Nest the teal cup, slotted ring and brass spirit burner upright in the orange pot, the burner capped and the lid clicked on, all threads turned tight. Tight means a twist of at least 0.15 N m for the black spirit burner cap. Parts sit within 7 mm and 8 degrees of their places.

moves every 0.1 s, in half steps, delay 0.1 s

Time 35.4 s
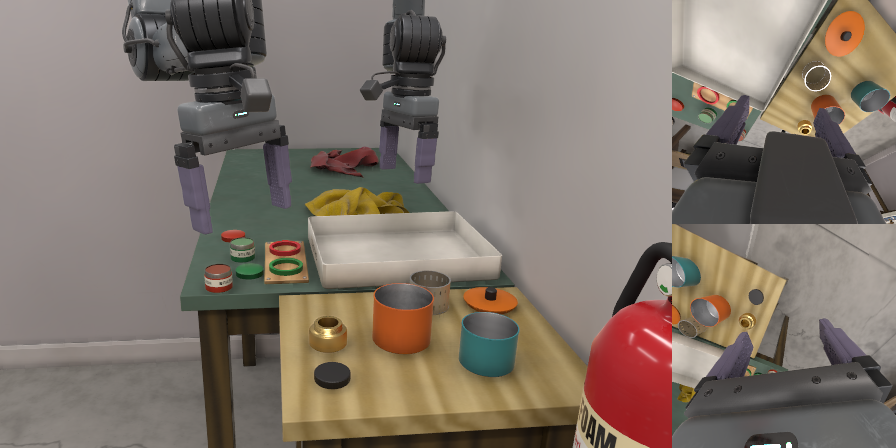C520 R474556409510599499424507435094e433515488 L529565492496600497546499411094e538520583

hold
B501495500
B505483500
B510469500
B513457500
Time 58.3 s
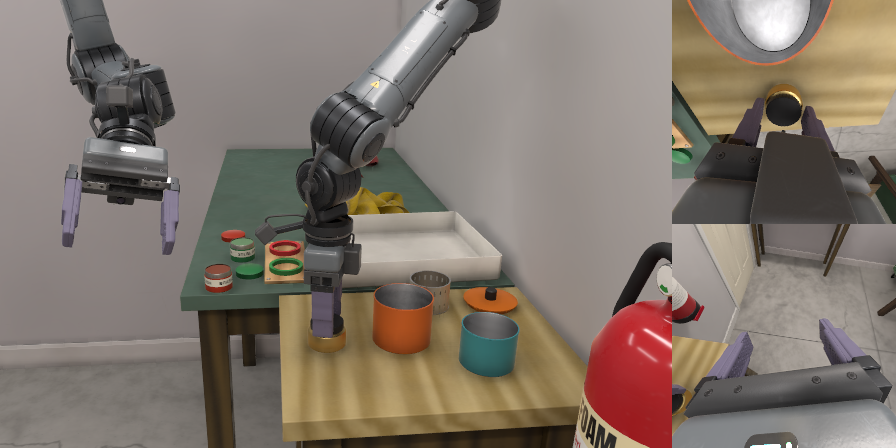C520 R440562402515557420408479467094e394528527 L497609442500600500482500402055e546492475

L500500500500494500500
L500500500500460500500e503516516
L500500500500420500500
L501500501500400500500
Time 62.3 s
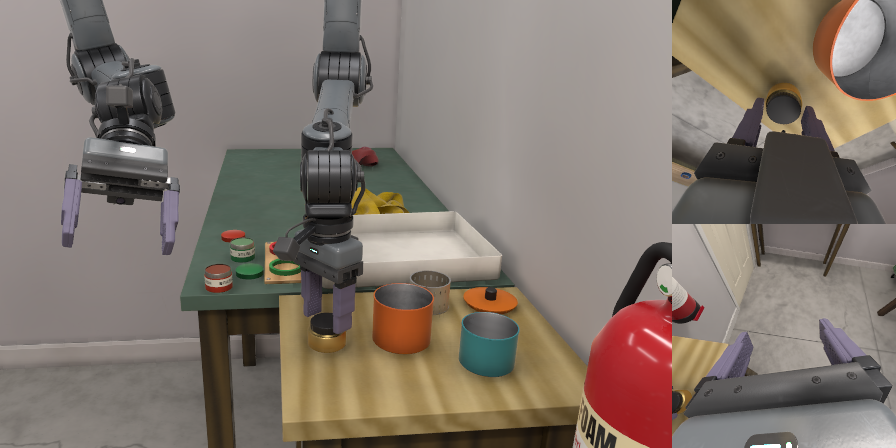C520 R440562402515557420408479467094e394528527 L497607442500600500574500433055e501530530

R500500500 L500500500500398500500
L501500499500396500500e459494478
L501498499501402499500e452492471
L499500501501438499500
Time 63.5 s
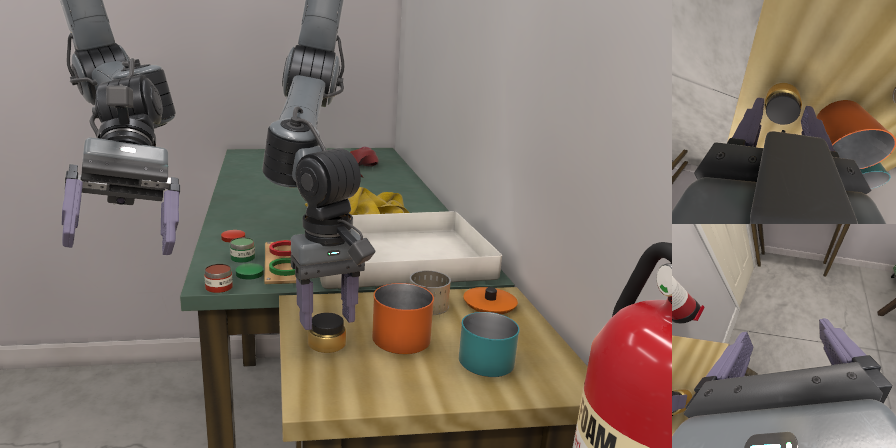C520 R440562402515557420408479467094e394528527 L497608442500600500594500534055e488528524

L500500500500500500460
L500500500500500500460
L500500500500500500460
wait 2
L500500500500500500490
L499504501500508500490
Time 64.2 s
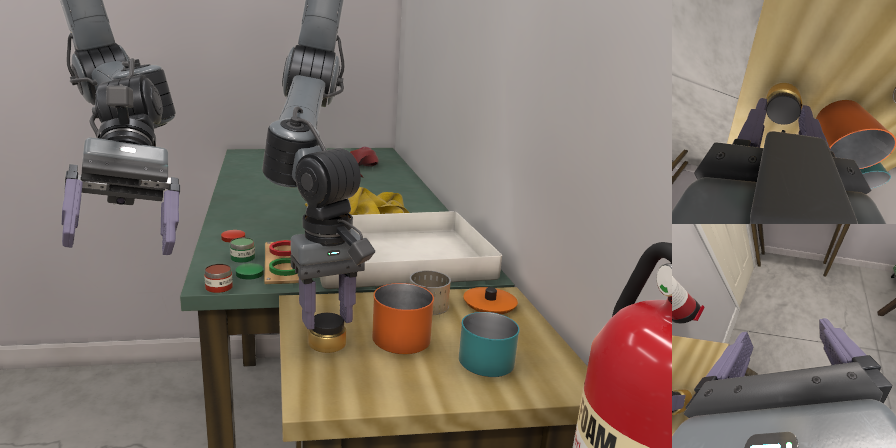C520 R440562402515557420408479467094e394528527 L497608442500600500594500534047e488528524

L500510503500524500490
L501512504500550500500
L501514507500580500500
L501514507500598500500
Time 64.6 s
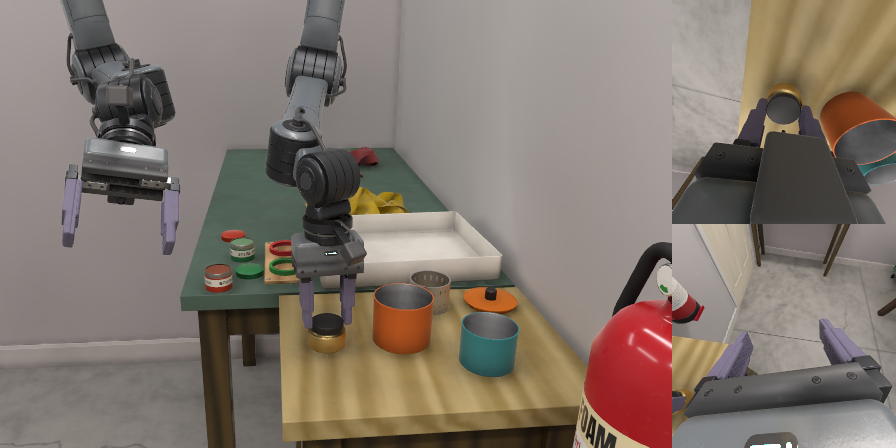C520 R440562402515557420408479467094e394528527 L497608442500600500599500515047e490528525

L501514507503604500500
L501516507501606499500e538504515
L501516507500606500500e536504513
L502516509501606499500
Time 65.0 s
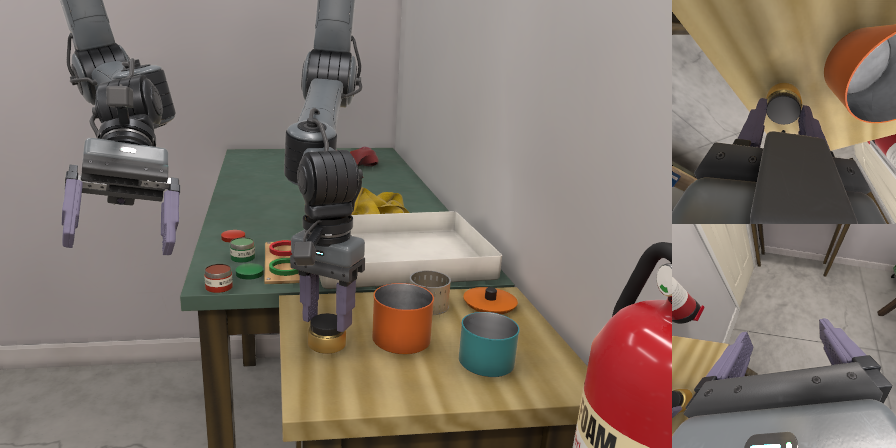C520 R440562402516557420408479467094e394528527 L497608442500600499581500442047e498529529

L500518508501606499500
L500518508501606499500
L500518508501606499500
L501518510500606500500
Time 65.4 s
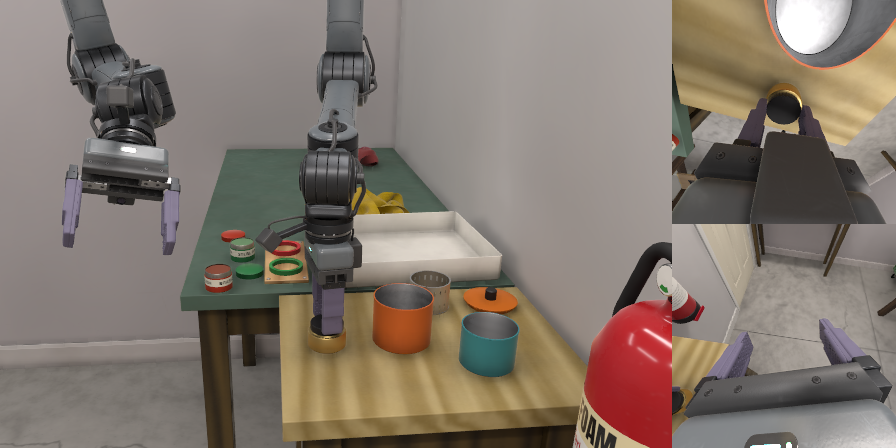C520 R440562402516557420408479467094e394528527 L497608442500600500515500401047e504530530

L501520510500606500500
L501520510501606499500
L501520510500606500500e546494477
L501522510500606500500e551492473
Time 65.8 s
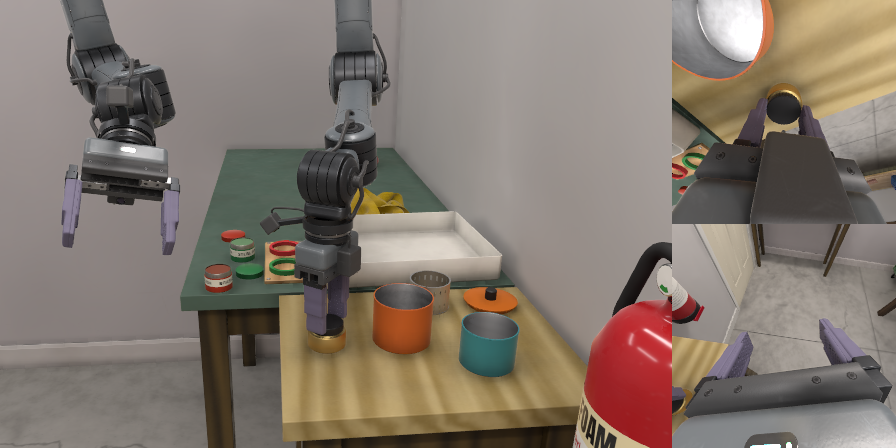C520 R440562402516557420408479467094e394528527 L497608442500600500439500420047e510529528

L501522510501606499500
L501522510503590500500
L502522511503564500500
L499522514503538500500
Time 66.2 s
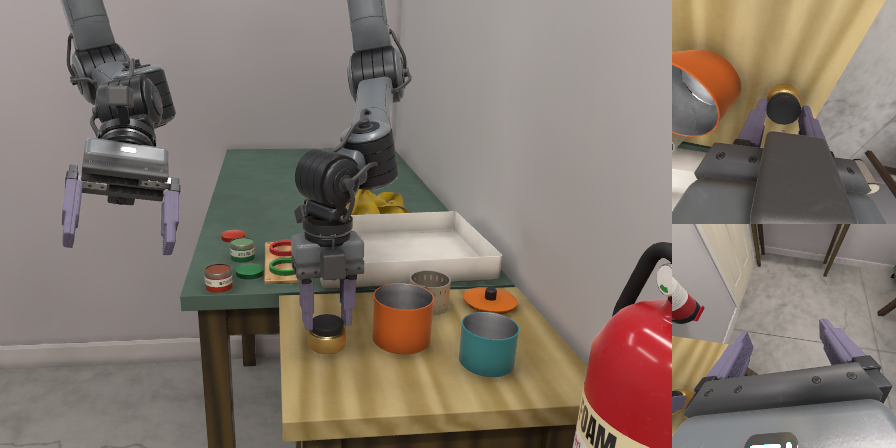C520 R440562402516557419408479467094e394528527 L497608441500600499401500483047e518528522

hold
hold
R499500501500500500480 L498506513
L498490513503500500500
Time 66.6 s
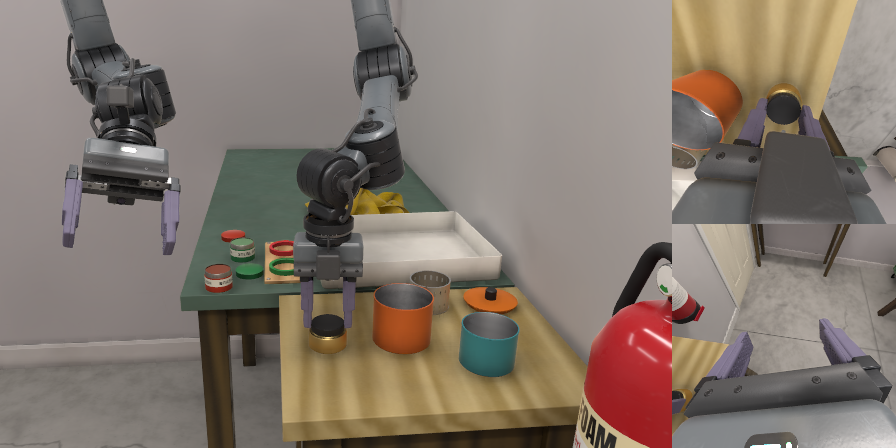C520 R440562402516557420408479467094e394528527 L497608442500600499400500499047e520527520

R500500503 L500478506501490499500
R501500501 L502472496500480500500
R511510509503490497500 L500470497500472500500
R524520521507480496500 L500466500500466500500
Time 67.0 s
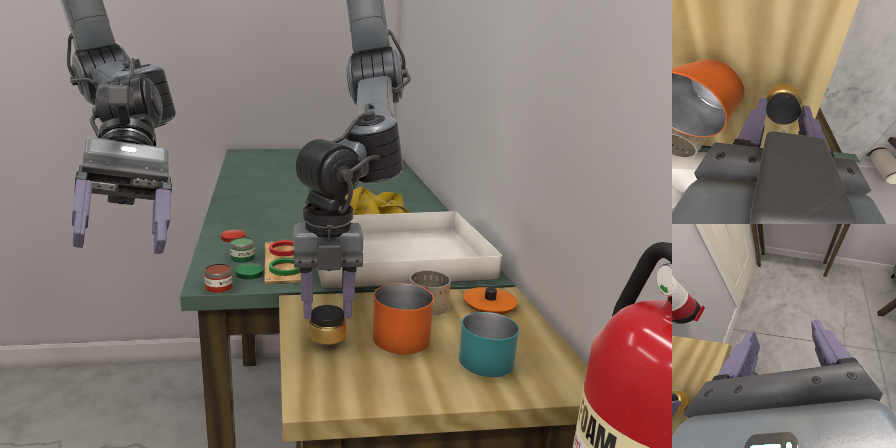C520 R440562403516557419408479467074e394528527 L497604443500600500400500492047e517528523

R538530533509474492500e496498520 L499462499500464500500
R553538544509468489500e504496526 L501462499500464500500
R564546555509466489500e502496523 L501464499500464500500
R569550559506466489500e515494522 L500464497500462500500
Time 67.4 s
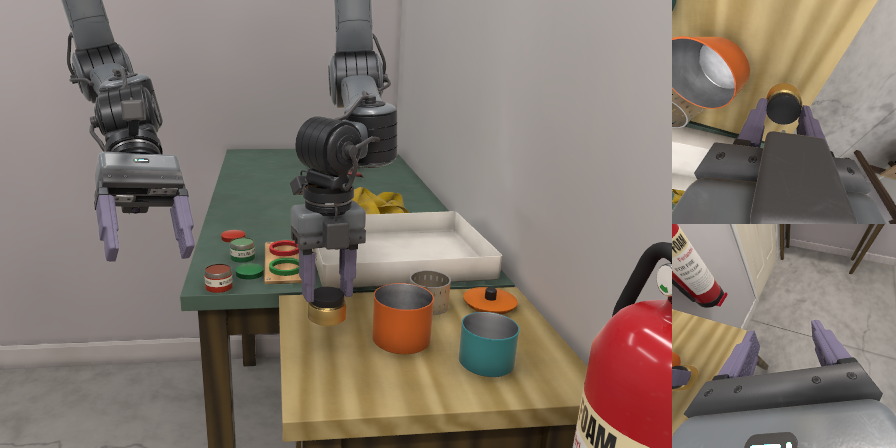C520 R449568409533561428415486449074e393528531 L497596443500600500406500466047e508529526

R572550562504466486500e513496515 L500464497501464499500
R575548562501466483500 L502464496501464499500
R571548560499466484500 L499468496499464499500
R572548559498466483500 L500476497499464499500
